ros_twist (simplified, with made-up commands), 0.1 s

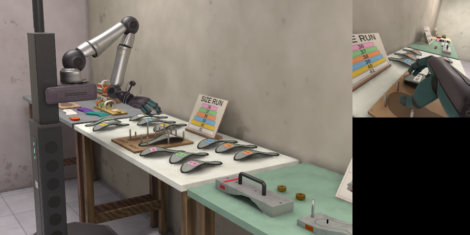R 412 -169 128, 62 -23 -75, 13 -91 39, 59, tips 16 10 124, 24 83 126, 6 83 126, -10 40 66, -21 39 60. Base. Camera -700 -2239 601, 50 84 -21, 86 -51 0

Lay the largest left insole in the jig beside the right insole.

twist: {linear: {x: 0.098, y: 0.187, z: 0.002}, angular: {x: -0.34, y: -0.20, z: 0.59}}
gripper: {position: 0.059}
thumb: {thumb_x: 0.000, thumb_y: 0.000, thumb_z: 0.000}
index: {index_x: 0.000, index_y: 0.000, index_z: 0.000}
middle: {middle_x: 0.000, middle_y: 0.000, middle_z: 0.000}
ring: {ring_x: 0.000, ring_y: 0.000, ring_z: 0.000}
little: {little_x: 0.000, little_y: 0.000, little_z: 0.000}
cmd_vel: {linear: {x: 0.000, y: 0.000}, angular: {z: 0.00}}
